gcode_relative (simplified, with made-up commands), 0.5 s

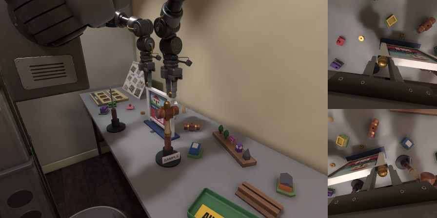R 498 -95 245, 0 0 -100, -13 -99 0, 35. L 517 136 246, 0 0 -100, -15 -99 0, 35. Camera 15 -683 489, 55 74 -39, 80 -61 -3

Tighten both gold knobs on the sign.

T1 G91 G1 X0.2 Y-0.5 Z0.2 A0.1 B0.1 C9.0 S0.0
T2 G91 G1 X0.9 Y-0.2 Z0.8 A0.0 B0.0 C9.1 S0.0
